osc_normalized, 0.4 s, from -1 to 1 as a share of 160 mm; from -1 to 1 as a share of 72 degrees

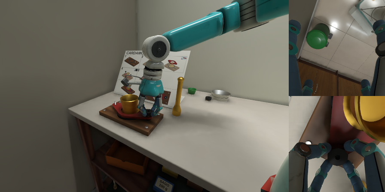R 405 -296 56, 7 3 -100, 10 -99 -2, 30, tips 0 -21 123, 24 0 124, 0 22 123, -19 0 122. L 352 319 320, 0 0 -100, 0 -100 0, 126, tips 0 73 123, 73 0 123, 0 -73 123, -73 0 123. Base. Head -40 23. Camera 147 -59 263, 71 -59 -39, -64 -77 0

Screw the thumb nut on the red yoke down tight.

[-0.001, 0.002, 0.085, 0.000, 0.000, 0.000, 0.37, 0.000, -0.037, 0.006, 0.025, 0.000, -0.005, 0.000, 0.015, 0.000, -0.072, 0.000, 0.011, 0.000, 0.000, 0.000, 0.000, 0.000, 0.000, -1.00, 0.000, 0.000, 0.000, 0.000, 0.000, 0.000, 0.000, 0.000, 0.000, 0.000, 0.000, 0.000, 0.000, 0.000, 0.000, 0.000, 0.000]
